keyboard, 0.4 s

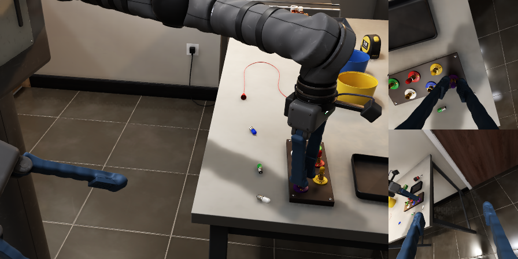R -108 375 370, 79 60 11, -19 42 -89, 124. L 206 501 654, 2 100 -1, -60 0 -80, 16. Camera 547, 1 53 85, 100 -1 0

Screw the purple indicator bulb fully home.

L> k1 q48
